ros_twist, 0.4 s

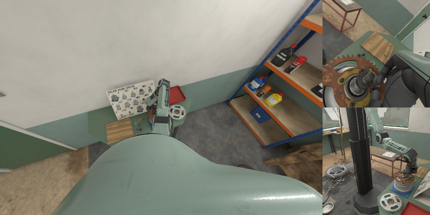R 622 -79 150, 1 -9 -100, -13 99 -9, 5, tips 22 38 129, 24 73 131, 8 52 81, -13 49 73. Base. Head -14 58. Camera 97 -18 993, 52 -13 -84, -24 -97 0

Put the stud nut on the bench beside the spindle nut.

twist: {linear: {x: 0.000, y: -0.005, z: -0.009}, angular: {x: 0.00, y: -0.01, z: -1.09}}
gripper: {position: 0.005}
thumb: {thumb_x: 0.000, thumb_y: 0.001, thumb_z: -0.003}
index: {index_x: 0.000, index_y: 0.000, index_z: 0.000}
middle: {middle_x: 0.000, middle_y: -0.002, middle_z: 0.011}
ring: {ring_x: 0.000, ring_y: 0.000, ring_z: 0.007}
cmd_vel: {linear: {x: 0.000, y: 0.000}, angular: {z: 0.000}}
head: {pan: 0.00, tilt: 0.00}
